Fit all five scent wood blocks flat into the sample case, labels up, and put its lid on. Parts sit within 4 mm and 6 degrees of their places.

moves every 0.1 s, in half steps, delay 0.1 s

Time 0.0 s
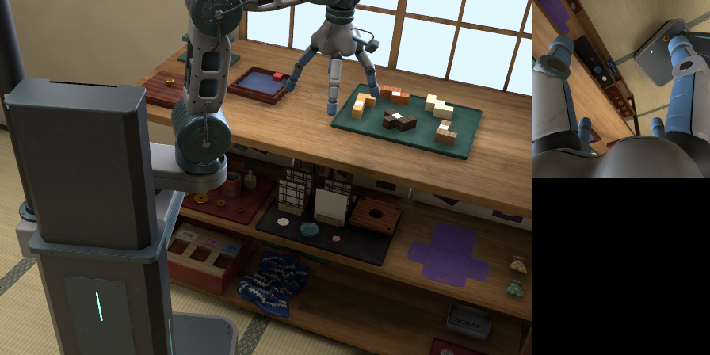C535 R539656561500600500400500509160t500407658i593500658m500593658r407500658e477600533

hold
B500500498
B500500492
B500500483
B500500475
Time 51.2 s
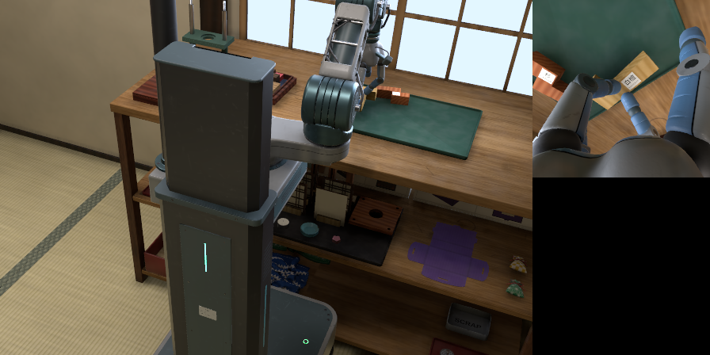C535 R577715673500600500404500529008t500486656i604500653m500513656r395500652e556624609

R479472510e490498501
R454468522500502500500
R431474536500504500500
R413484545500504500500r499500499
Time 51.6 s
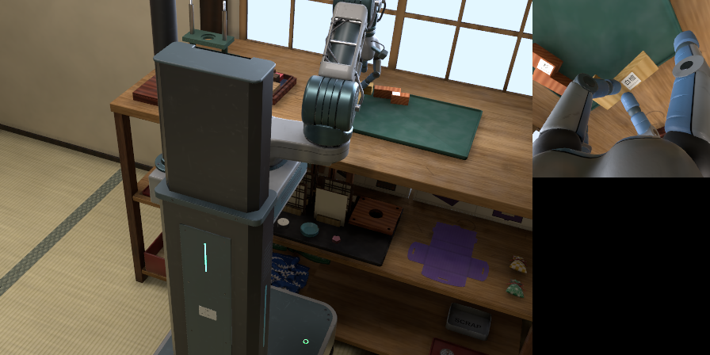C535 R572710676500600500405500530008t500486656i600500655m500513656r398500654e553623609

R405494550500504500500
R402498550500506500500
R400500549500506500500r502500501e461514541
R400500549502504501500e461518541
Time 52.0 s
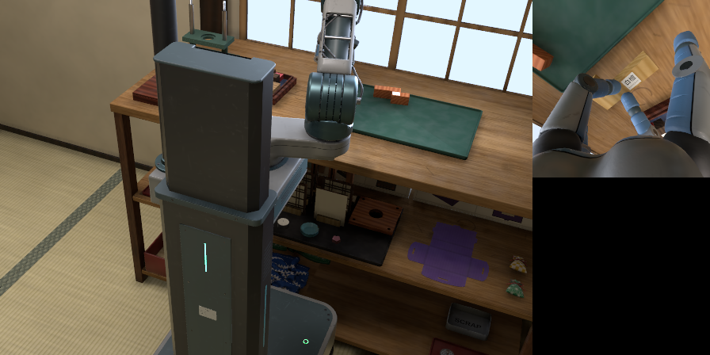C535 R552708686500600500406500534008t500486656i599500655m500513656r397500653e545623617

R402498550502504501500
R402500550501506503500
R402500550499506502500
R402500550502504501500
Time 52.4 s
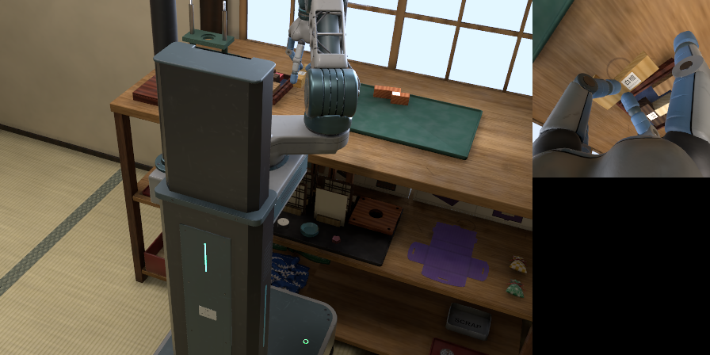C535 R531708697499600500407499537008t500486656i599500655m500513656r399500655e537626626

R402500550502504501500e454524549
R402500550502506501500e450528554
R403500549500506500500e447524551
R410502546502504501500e449522548
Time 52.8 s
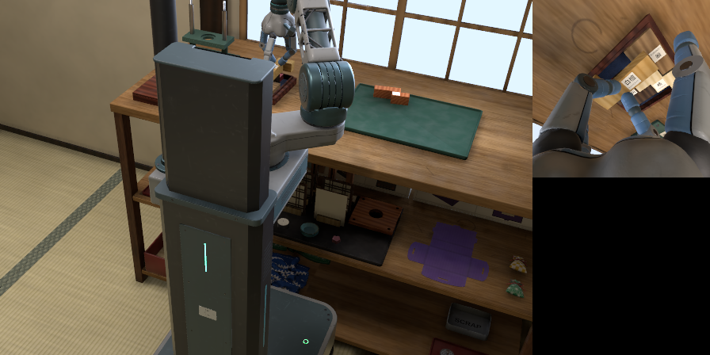C535 R510708707499600500409499541008t500486656i599500655m500513656r399500655e526631638

R419506540502504501500e454522544
R440510530
R461510520503502499500
R482512510
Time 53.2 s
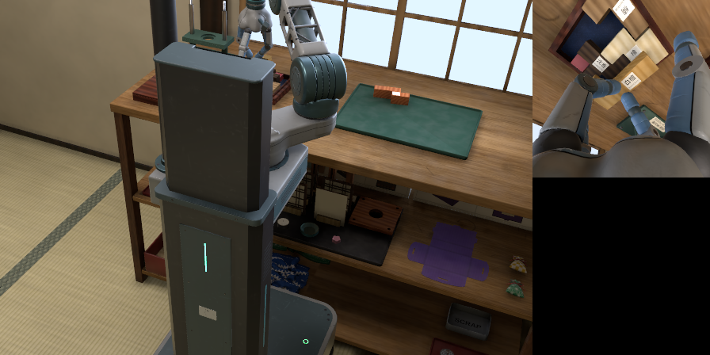C535 R493709716499600501410498544008t500486656i599500655m500513656r399500655e516635648

hold
hold
hold
R502502501500502500500
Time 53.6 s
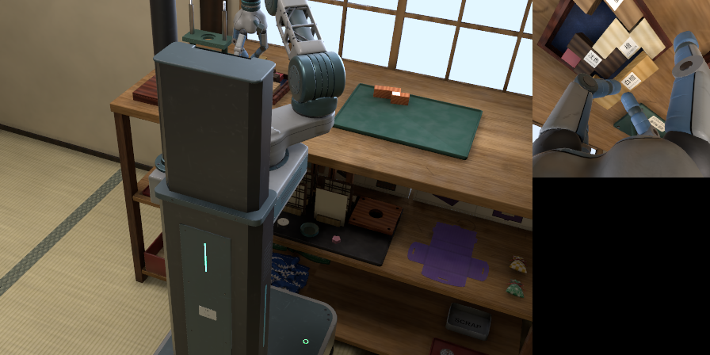C535 R491711717499600501410498544008t500486656i599500655m500513656r399500655e515636649

R503504499
R503508499
R501510498
R502512497
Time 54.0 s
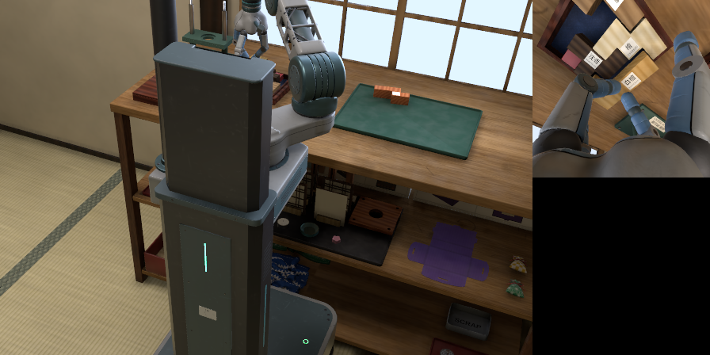C535 R491712717499600501411498545008t500486656i599500655m500513656r399500655e515637649

R503514495
R503512495
R499510497
R498510499
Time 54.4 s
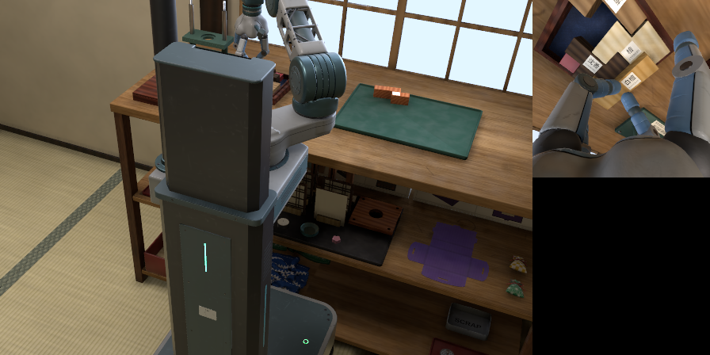C535 R492715717499600501411498545008t500486656i599500655m500513656r399500655e515637648

R500512500
R500512500
R500512500
R500512500
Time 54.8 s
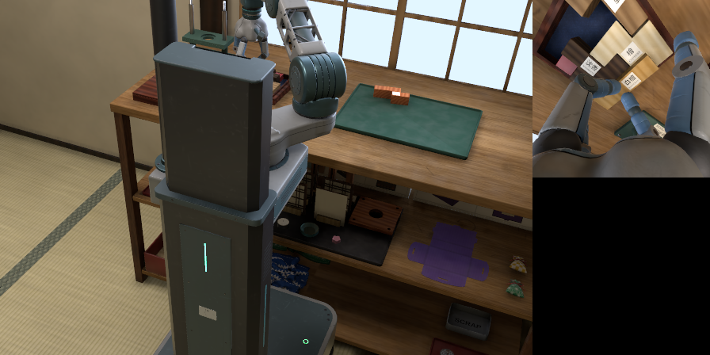C535 R492717717499600501411499545008t500486656i599500655m500513656r399500655e515638649

R500510500
hold
hold
hold
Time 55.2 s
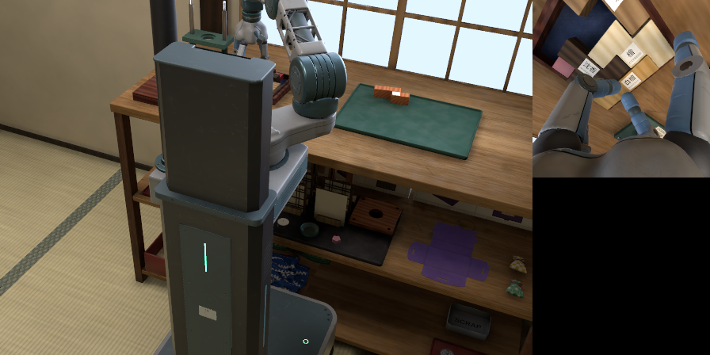C535 R492719717499600501411498545008t500486656i599500655m500513656r399500655e515639649

R500500500t500512493i502500499m500481488r499500499
Rt500505497i512500493m500491494r490500494
Rt500496500i515500491m500503499r482500488
Rt500493501i520500486m500508501r480500486
Rt500492502i516500488m500509502
Rt500493502i509500493m500507502r492500493
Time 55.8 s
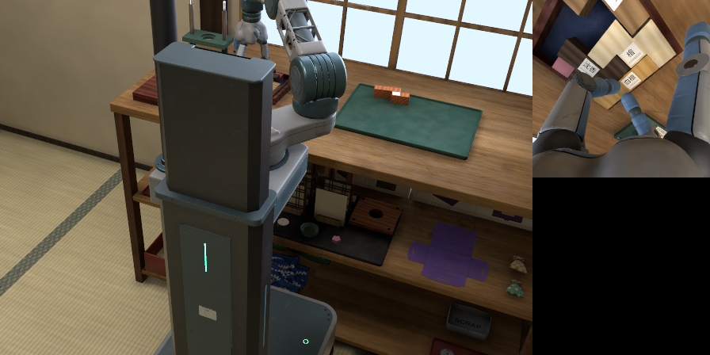C535 R492719717499600501411498545012t500484656i613500647m500515656r384500645e515639649

R503502499t500494502i505500495m500503501
Rr498500498
hold
hold
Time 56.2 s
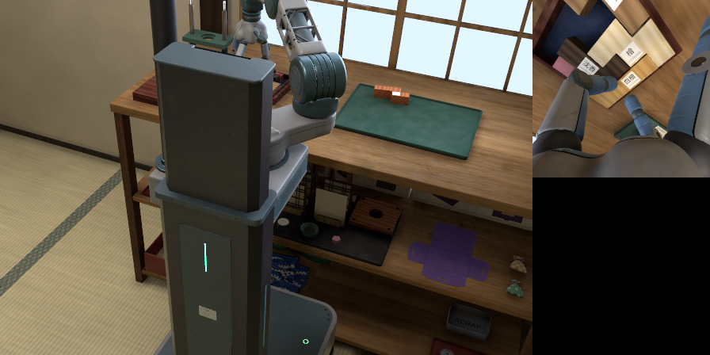C535 R492719717499600501411498545023t500479657i624500639m500521658r376500638e515639649

R501484498
R506466499t500490501m500506500
R528452494500510500500t500489500m500511500
R553452489501520498500t500493499e528478475
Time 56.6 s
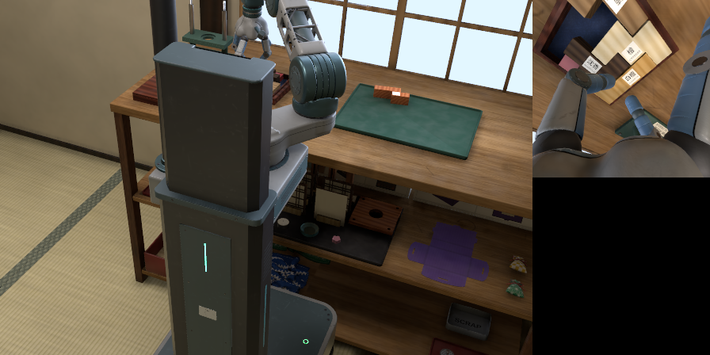C535 R493714716499600501411498546032t500473658i624500638m500524658r376500638e515637648

R579466482501530498500m500506500e542484465
R593484479501534498500
R600494479501536498500
R600498479501536498500
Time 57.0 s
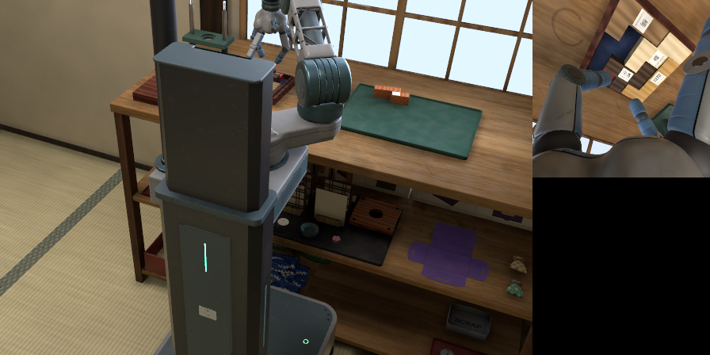C535 R510709713500600503423499564045t500468657i624500638m500532658r376500638e523633642

R600500479502536497500
R598500478502536497500
R597500480502538497500
R600500479499538497500e540502483
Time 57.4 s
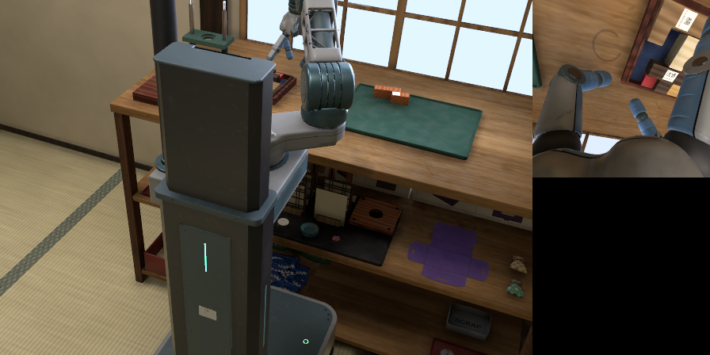C535 R531708708503600504444498583045t500468657i624500638m500532658r376500638e533630636

R600500479499536497500e540506483
R600500479499536497500
R598500478501536496500
R597500480501536496500
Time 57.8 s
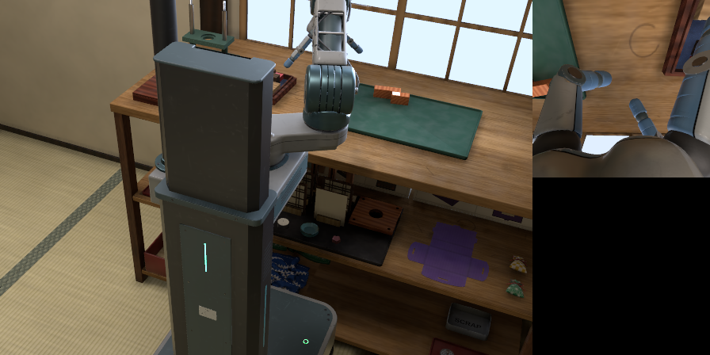C535 R555709703506600502471499596045t500468657i624500638m500532658r376500638e543630632

R598500478499536497500
R600500479499538497500
R599502481499538497500e537514498
R597506480501536496500e537518503
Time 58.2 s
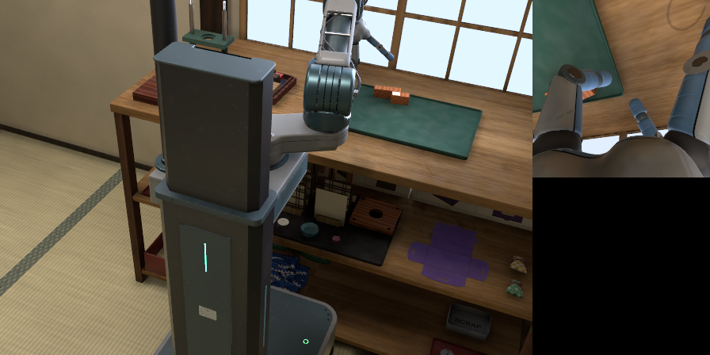C535 R574709699508600500495500600045t500468657i624500638m500532658r376500638e550630631

R591514481501532496500e536522504
R578522484499528497500
R553530489499520497500
R528532494499512497500
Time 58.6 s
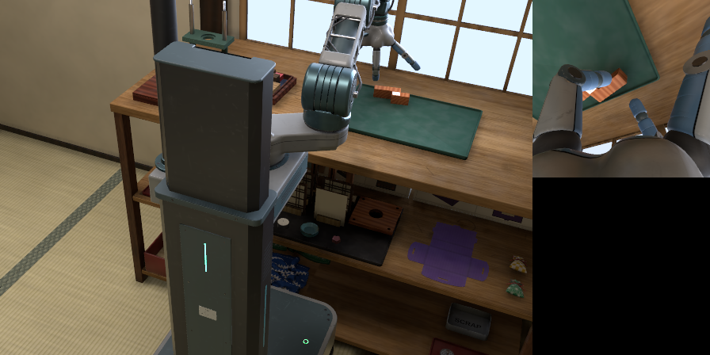C535 R593713695510600498519500598045t500468657i624500638m500532658r376500638e559636632

R510520499
hold
R500500500
hold
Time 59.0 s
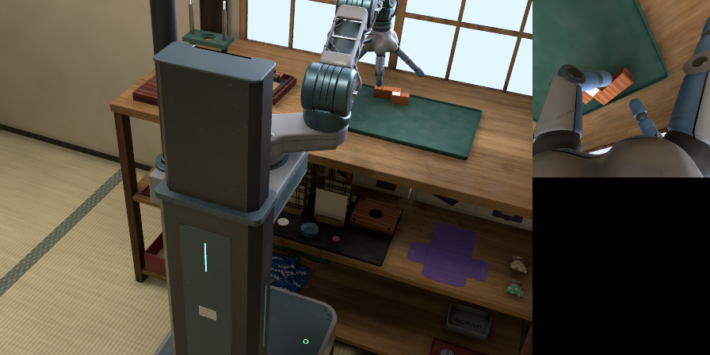C535 R594716695510599498521500598045t500468657i624500638m500532658r376500638e559637633

hold
R500512500
R500522500
R500528500
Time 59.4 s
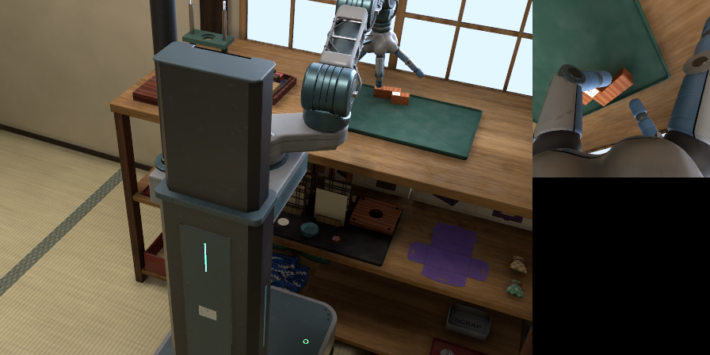C535 R594717695510599497521500598045t500468657i624500638m500532658r376500638e559637633

R500528500t500504500m500496500
R498526499t500504499m500493498r501500501
R498520499t500504500m500497500r499500500
R500512500t500505498i499500501m500492497r501500501
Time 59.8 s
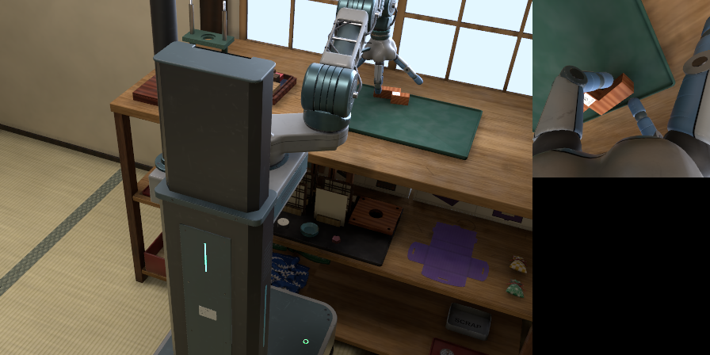C535 R594723695510599497522500598038t500471657i624500638m500528657r376500638e560640633

Rt500499500i500500499m500501500r499500500
Rt500499501m500501501
Rt500503502i501500499m500498502
Rt500510501m500491501
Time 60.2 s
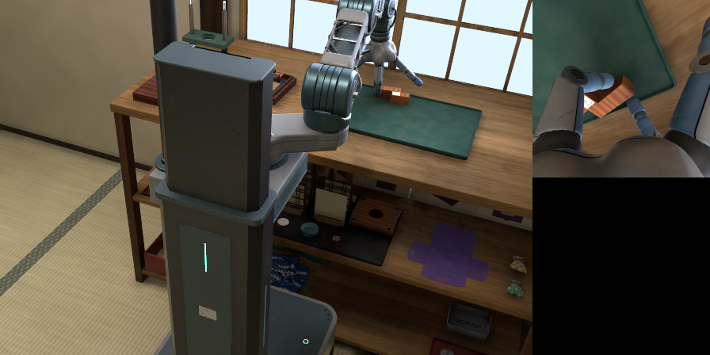C535 R594724695510599498521500598036t500472657i623500638m500527657r376500638e560640633

Rt500502499m500498499
Rt500507497i497500503m500489496r502500502
Rt500505498i499500501m500494497r501500501
Rt500511496i495500504m500485494r503500503
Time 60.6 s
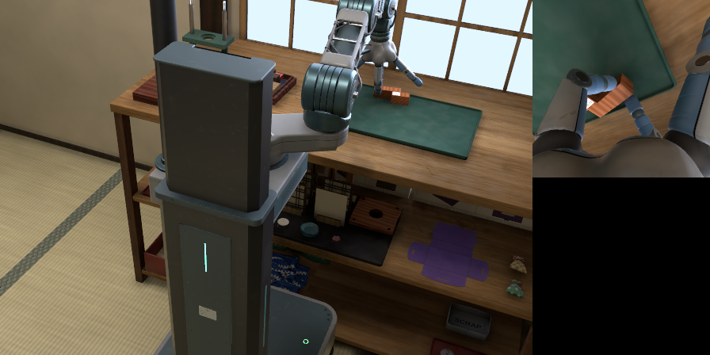C535 R594724695510599498521500598023t500478657i623500639m500521657r376500639e560640633

Rt500516493i493500506m500478489r506500505
Rt500516492m500476487r507500506
R500498500i493500505r507500505
R500488500i493500505r507500505
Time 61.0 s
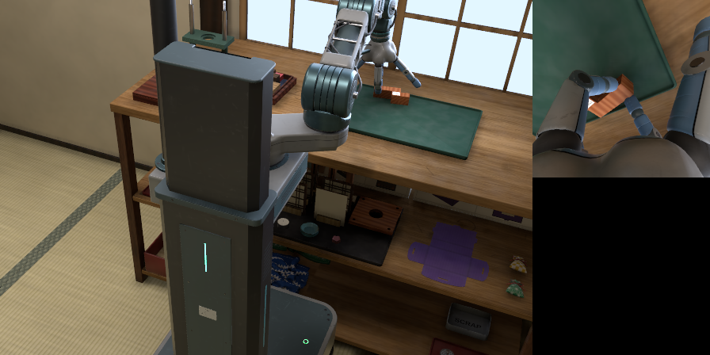C535 R594724695510599498521500598021t500480657i617500644m500520657r382500644e560640633

R500478500i493500505m500476487r507500505
R500470500t500515493i493500505r507500505
R500468500i493500505r507500505
R500480500i493500504r507500504
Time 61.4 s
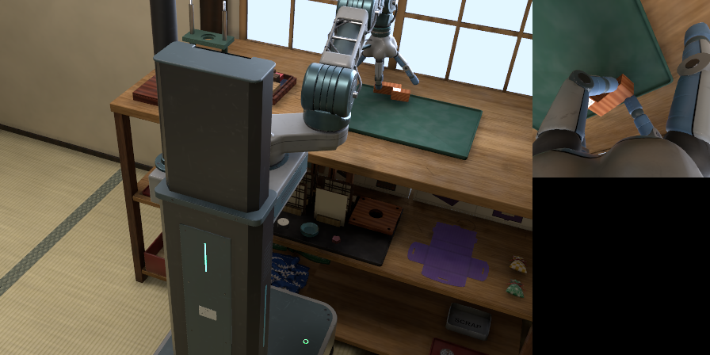C535 R594719695510599498521500598021t500480657i609500650m500520657r390500649e560638633

Rr506500504
hold
Ri497500501r504500502
R498496499i496500502r501500500
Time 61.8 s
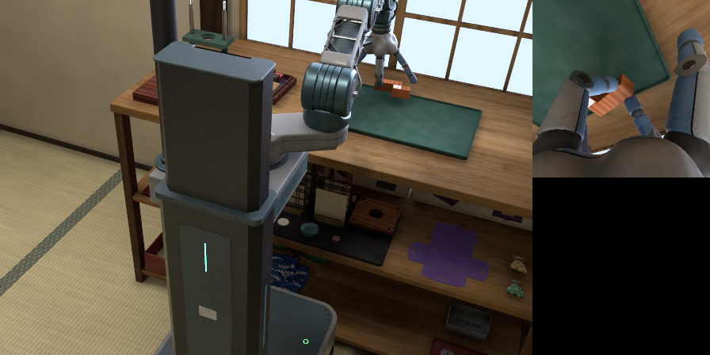C535 R594718695510599498521500598021t500480657i603500653m500520657r397500654e559637633

R494480501500504500500
R486464503500510500500i496500502r502500501
R467460507500524500500
R446464513498538499500r504500502e466494511
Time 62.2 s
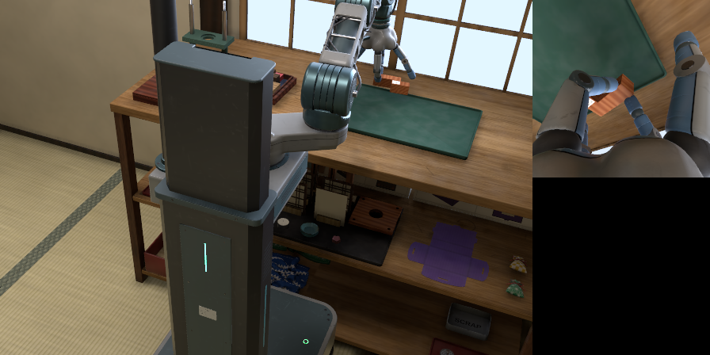C535 R591712696510599497530500595021t500480657i598500656m500520657r399500655e557634633

R431476517498548499500
R426490518498552499500
R426498518498554499500
R426500518498554499500
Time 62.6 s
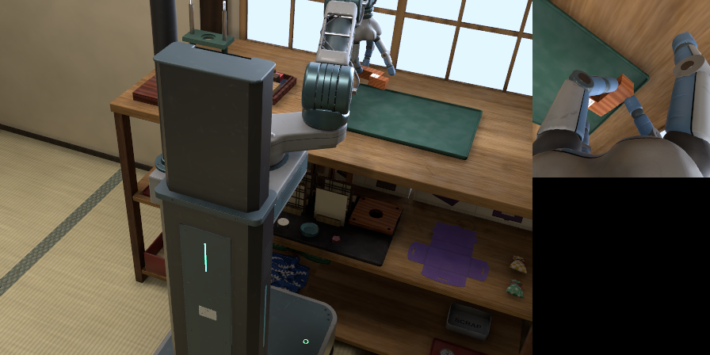C535 R578708699509599493559500581021t500480657i598500656m500520657r402500656e551635636

R424500517498554499500
R426500518498554499500
R426500518500552500500
R426500518500552500500
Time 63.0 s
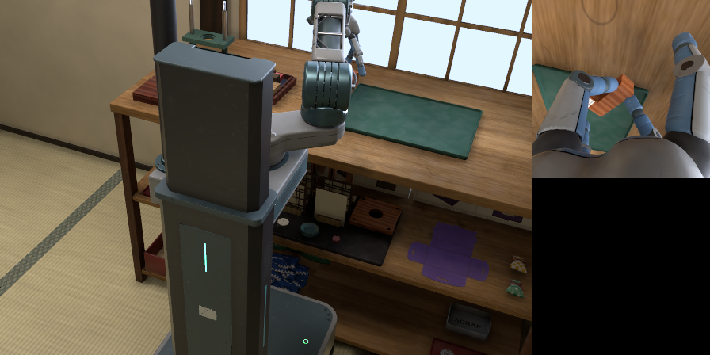C535 R562708703506599489586500551021t500480657i597500656m500520657r402500656e543638641

R425500515498554499500
R426500518498554499500
R426500518498554499500
R427500517497554501500
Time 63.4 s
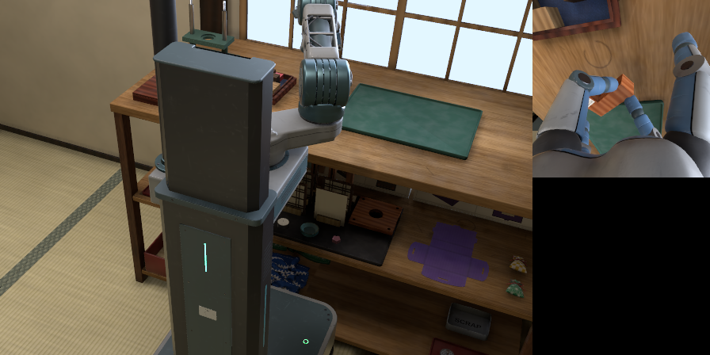C535 R545708706502599487599499513021t500480657i597500656m500520657r402500656e535643647

R426502518499552502500
R427504517500552500500
R431508514498550499500
R438514514497544501500
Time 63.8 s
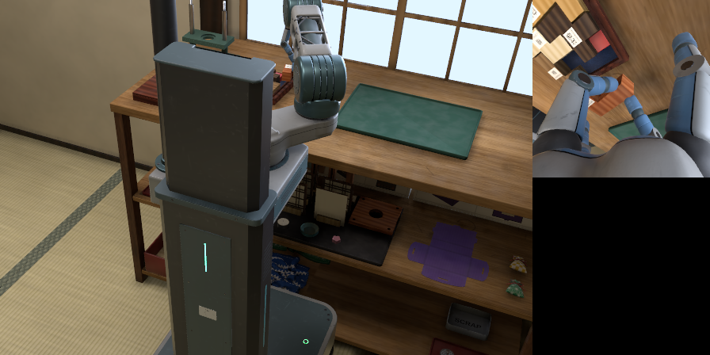C535 R530709710497599487596500473021t500480657i597500656m500520657r402500656e526647653

R456522512499530502500
R475524505500518500500
R488516500500508500500
R494506501
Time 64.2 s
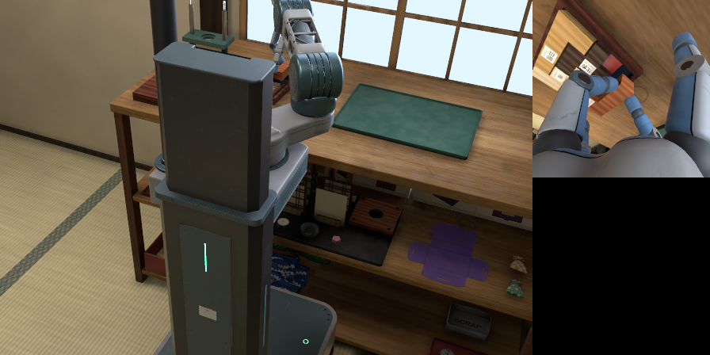C535 R521713712494599487589499454021t500480657i597500656m500520657r402500656e521652657

R500500500500500500500
hold
R500500500
R499502502499500502500
R501506503
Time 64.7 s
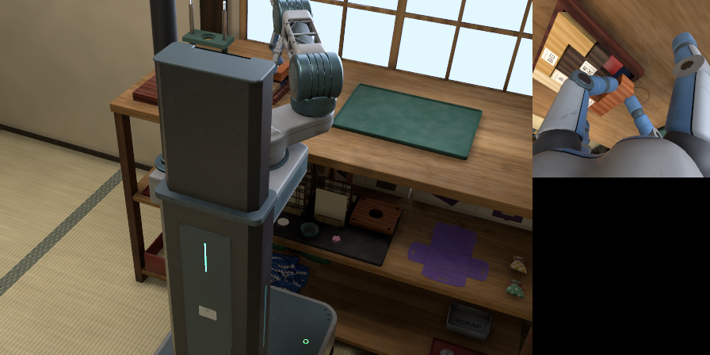C535 R521714712494599487589499454021t500480657i597500656m500520657r402500656e520654657

R502508501
R502510501
R500514500
R499514502
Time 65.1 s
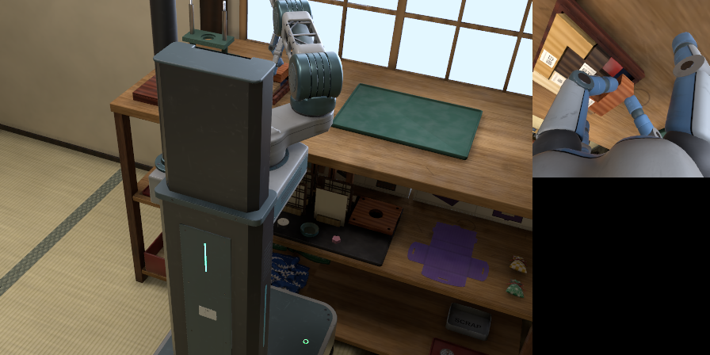C535 R521715712493599487589500454021t500480657i597500656m500520657r402500656e520655658

R499512502
R500512500
R501512498
R500510500
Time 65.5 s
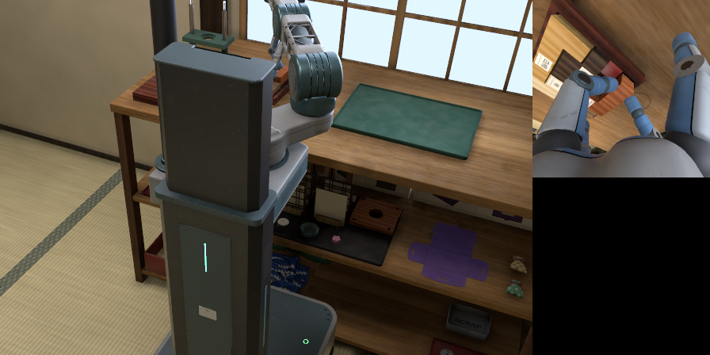C535 R521718712493599487589500454021t500480657i597500656m500520657r402500656e520658658

R500512500
R498514499
R500514500
R500512500
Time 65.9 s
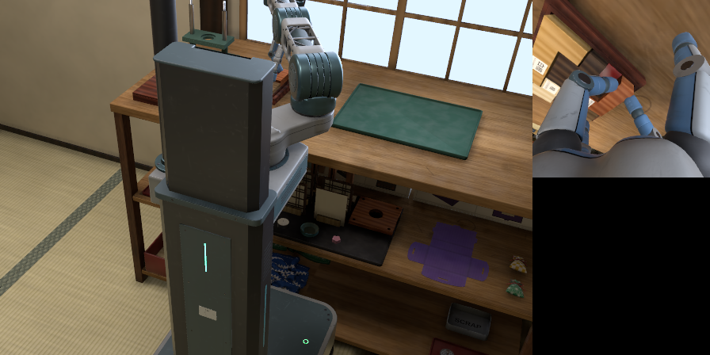C535 R521721712493599487589500454021t500480657i597500656m500520657r402500656e520661658

hold
hold
R500502500t500511495m500482491r501500500
Rt500504498m500494497
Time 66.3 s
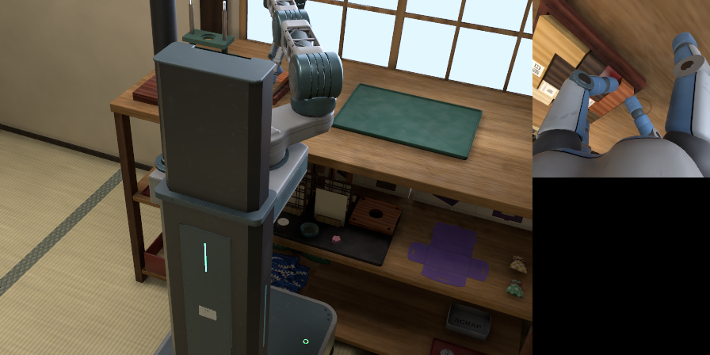C535 R521722712493599487589500454021t500481657i597500656m500520657r402500656e520662658

Rt500499500m500501500r499500500
Rt500497500m500503500r499500500
Rt500494500m500504499
Rt500492501i513500493m500506500r488500493
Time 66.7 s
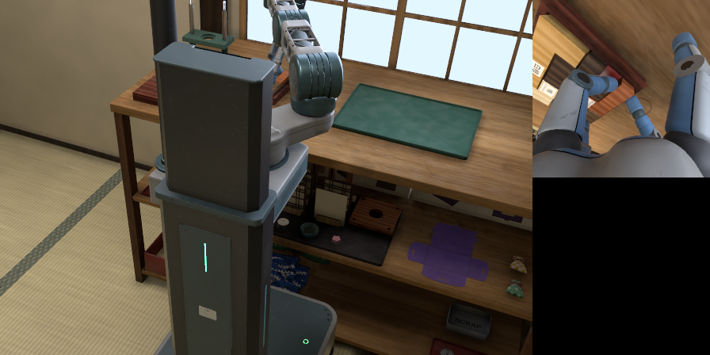C535 R521722712493599487589500454025t500479656i597500656m500524657r401500656e520662658

Rt500491501i515500491m500505500r482500488
Rt500492502i518500488r482500488
Rt500493501i514500490m500501500r486500490
Rt500494502i511500492r491500493
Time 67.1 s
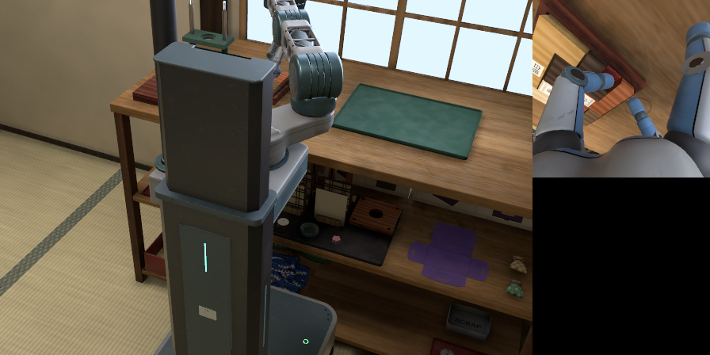C535 R521722712493599487589500454038t500472657i613500646m500529657r385500645e520662658

Rr494500495
Ri505500496r496500497
hold
R498500499t500498501i502500498
R498484499
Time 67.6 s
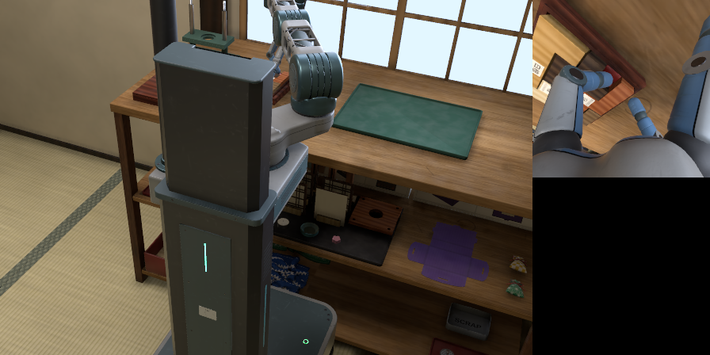C535 R521722712493599487589500454040t500470657i623500639m500529657r377500639e520662658

R496462499498498499500t500495501m500503500
R479442496500488500500t500498500
R456438490501478498500t500500499
R432454484504466498500t500502499
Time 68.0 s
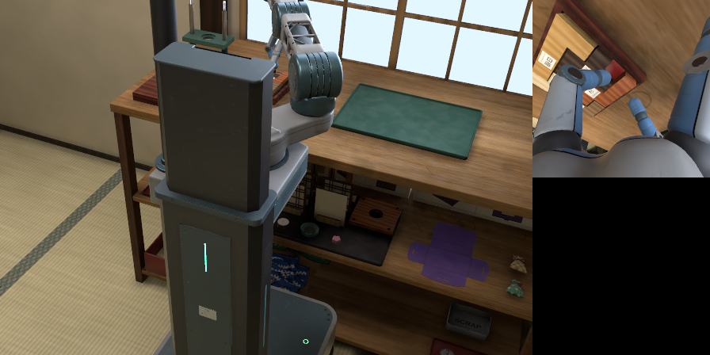C535 R519715712494599486590500457046t500466658i624500638m500531657r376500639e519655657

R416474483504458498500
R412490481503454499500t500501500
R411498479503454499500
R411500479504454501500
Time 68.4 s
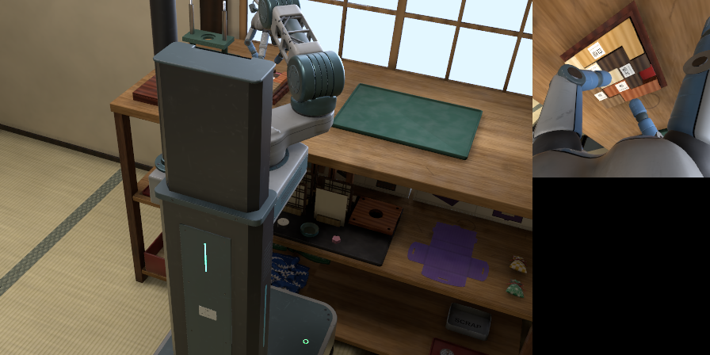C535 R503708708499599488599500484045t500468657i624500638m500532657r376500639e510648653

R409500481504454501500
R411500479503454502500
R411500479503454502500
R411500479503454502500
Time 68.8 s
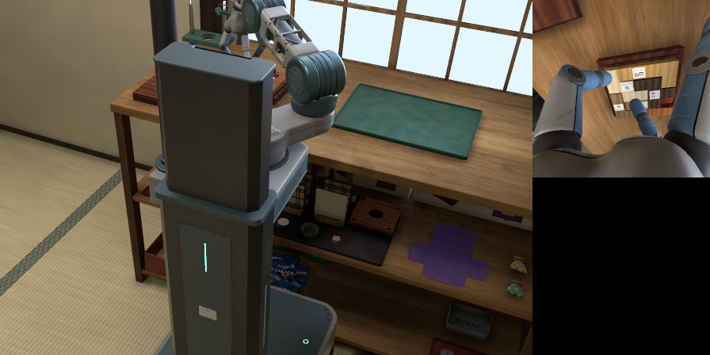C535 R484708704502600491598500519045t500468657i624500638m500532657r376500639e500648648

R411500479503454502500
R412500481503456502500
R412498481505456503500
R412500481505454503500
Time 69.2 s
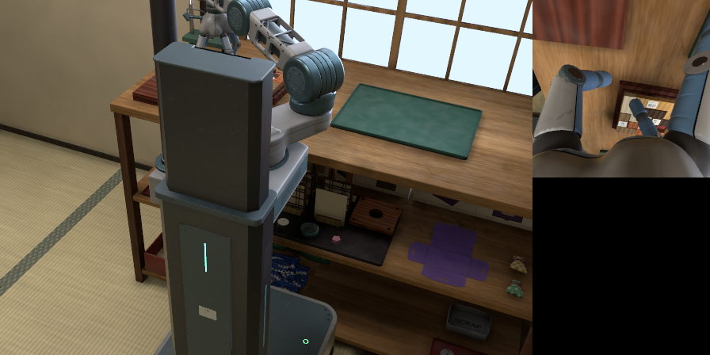C535 R465708700503600495586500550045t500468657i624500638m500532657r376500639e491649644

R411500479503454502500
R411500479502456504500
R412502481502456504500
R418508482502458504500
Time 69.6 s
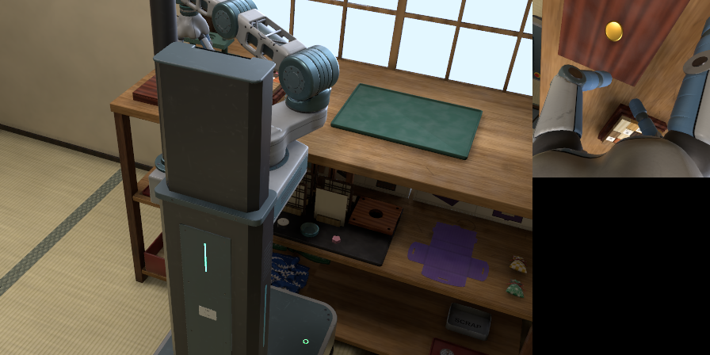C535 R446709696503600498565500576045t500468657i624500638m500532657r376500639e482650642

R429516484502462504500
R450524489502472504500
R468526494501484503500
R485518497
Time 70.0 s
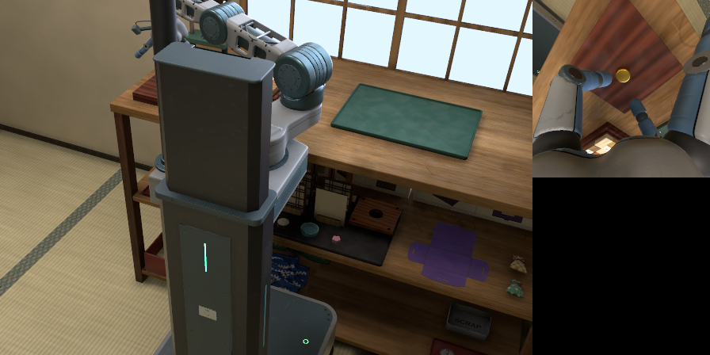C535 R430712692501600500540499592045t500468657i624500638m500532657r376500639e473656641

R496508499501498503500
hold
hold
R500512500
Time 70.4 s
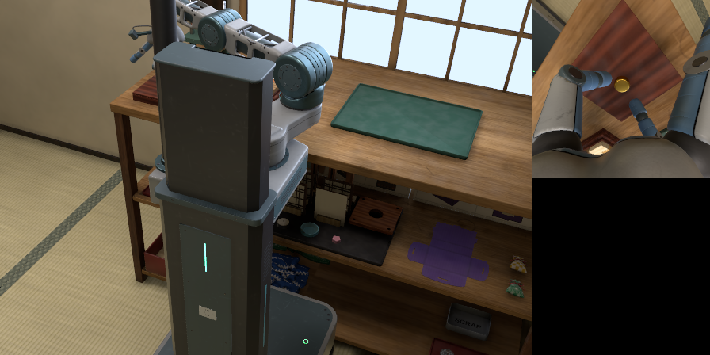C535 R429714692500600500538500592045t500468657i624500638m500532657r376500639e474658641

R500524500
R500528500
R497528501t500504500m500496500
R498526499t500504499i499500500m500494498
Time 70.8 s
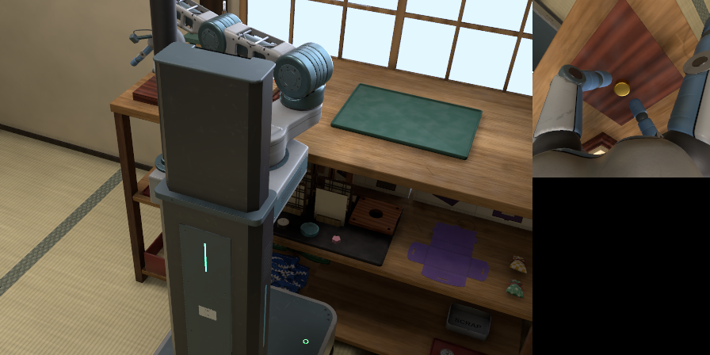C535 R429718692500600500539500592045t500468657i624500638m500532657r376500639e474662641

R500522500t500503500i500500499m500497500
R502512501t500505498i499500501m500493497r501500500
Rt500499500i501500499m500501501r500500499
R500500500t500505498i499500501m500492497r502500502
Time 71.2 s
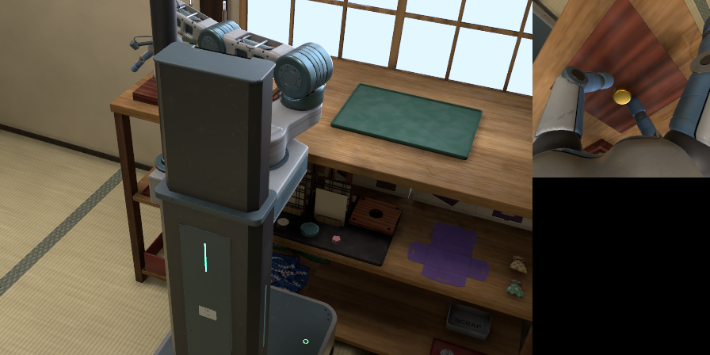C535 R428723692500600500539500592033t500474656i623500638m500526656r377500639e473667641

Rt500502501i501500500m500499502r499500499
Rt500509501m500491501
Rt500502501m500503501
Rt500501498i497500502m500495497r501500501
